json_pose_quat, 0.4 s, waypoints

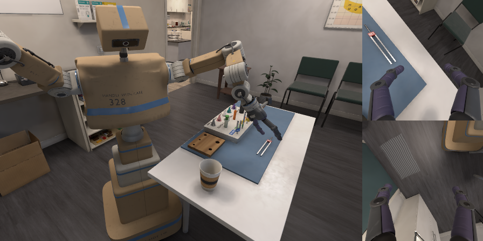R 418 -526 252, 0 0 -100, 0 100 0, 126, tips 0 -74 146, 0 74 147. L 505 495 196, 40 49 -78, 92 -18 35, 88, tips 0 55 146, 0 -49 147. Base. Camera 961 -133 634, -79 37 -49, 41 91 2
{"right": {"position": [0.418, -0.526, 0.252], "rotation": [0.001, 0.000, -1.000, -0.001], "gripper": 0.126, "thumb": [0.000, -0.074, 0.146], "index": [0.000, 0.074, 0.147]}, "left": {"position": [0.505, 0.495, 0.196], "rotation": [0.050, -0.693, -0.638, -0.331], "gripper": 0.088, "thumb": [0.000, 0.055, 0.146], "index": [0.000, -0.049, 0.147]}, "base": [0.000, 0.000, 0.000]}

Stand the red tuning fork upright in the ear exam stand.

{"left": {"position": [0.489, 0.518, 0.179], "rotation": [-0.016, -0.479, -0.827, -0.294], "gripper": 0.057, "thumb": [0.000, 0.042, 0.143], "index": [0.000, -0.029, 0.131]}, "base": [0.000, 0.000, -0.001]}
